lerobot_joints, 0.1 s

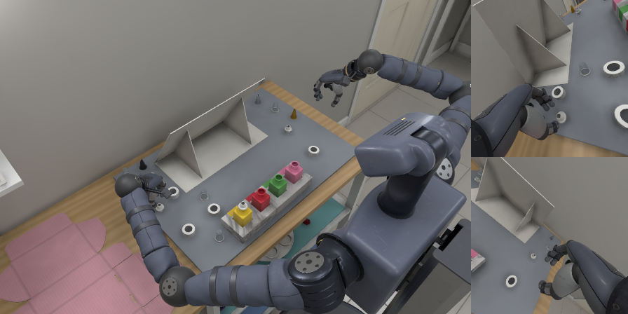R joints 124 80 -105 117 84 -71 33, 491 -350 1112, 0 0 -100, 99 10 0, 41, tips 15 19 124, 24 75 126, 6 75 126, -10 40 66, -21 39 59. L joints 60 39 -44 66 82 -74 -42, 655 272 934, 0 -1 -100, -58 82 -1, 28, tips 14 -25 124, 24 -69 125, 6 -68 125, -10 -40 66, -21 -40 59. Torso joints 694. Base. Camera -85 600 1985, 50 -45 -74, -67 -74 1
{"right_j1.pos": 123.6, "right_j2.pos": 79.6, "right_j3.pos": -105.5, "right_j4.pos": 116.8, "right_j5.pos": 83.9, "right_j6.pos": -71.4, "right_j7.pos": 33.1, "right_grip.pos": 43, "right_thumb_x.pos": 15.0, "right_thumb_y.pos": 18.9, "right_thumb_z.pos": 124.2, "right_index_x.pos": 24.2, "right_index_y.pos": 74.8, "right_index_z.pos": 125.7, "right_middle_x.pos": 6.0, "right_middle_y.pos": 74.7, "right_middle_z.pos": 125.7, "right_ring_x.pos": -10.0, "right_ring_y.pos": 40.5, "right_ring_z.pos": 66.1, "right_little_x.pos": -21.4, "right_little_y.pos": 39.4, "right_little_z.pos": 59.5, "left_j1.pos": 59.7, "left_j2.pos": 39.4, "left_j3.pos": -43.7, "left_j4.pos": 66.4, "left_j5.pos": 82.4, "left_j6.pos": -73.7, "left_j7.pos": -41.8, "left_grip.pos": 30, "left_thumb_x.pos": 14.4, "left_thumb_y.pos": -25.0, "left_thumb_z.pos": 124.4, "left_index_x.pos": 23.7, "left_index_y.pos": -68.7, "left_index_z.pos": 124.8, "left_middle_x.pos": 6.1, "left_middle_y.pos": -68.1, "left_middle_z.pos": 125.1, "left_ring_x.pos": -9.9, "left_ring_y.pos": -40.1, "left_ring_z.pos": 66.3, "left_little_x.pos": -20.9, "left_little_y.pos": -39.5, "left_little_z.pos": 59.4, "t1.pos": 693.9, "forward.pos": 0.0, "left.pos": 0.0, "turn_left.pos": 0.0}

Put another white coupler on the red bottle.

{"right_j1.pos": 123.6, "right_j2.pos": 79.6, "right_j3.pos": -105.5, "right_j4.pos": 116.8, "right_j5.pos": 83.9, "right_j6.pos": -71.4, "right_j7.pos": 33.1, "right_grip.pos": 43, "right_thumb_x.pos": 15.1, "right_thumb_y.pos": 18.3, "right_thumb_z.pos": 124.2, "right_index_x.pos": 24.2, "right_index_y.pos": 74.9, "right_index_z.pos": 125.7, "right_middle_x.pos": 5.9, "right_middle_y.pos": 75.1, "right_middle_z.pos": 125.7, "right_ring_x.pos": -10.0, "right_ring_y.pos": 40.4, "right_ring_z.pos": 65.5, "right_little_x.pos": -21.2, "right_little_y.pos": 39.5, "right_little_z.pos": 59.5, "left_j1.pos": 59.4, "left_j2.pos": 39.4, "left_j3.pos": -43.7, "left_j4.pos": 66.4, "left_j5.pos": 82.1, "left_j6.pos": -73.2, "left_j7.pos": -41.8, "left_grip.pos": 30, "left_thumb_x.pos": 14.6, "left_thumb_y.pos": -24.9, "left_thumb_z.pos": 124.4, "left_index_x.pos": 23.7, "left_index_y.pos": -68.7, "left_index_z.pos": 124.8, "left_middle_x.pos": 6.0, "left_middle_y.pos": -68.6, "left_middle_z.pos": 125.1, "left_ring_x.pos": -9.9, "left_ring_y.pos": -40.2, "left_ring_z.pos": 65.7, "left_little_x.pos": -20.6, "left_little_y.pos": -39.6, "left_little_z.pos": 59.6, "t1.pos": 693.9, "forward.pos": 0.0, "left.pos": 0.0, "turn_left.pos": 0.0}
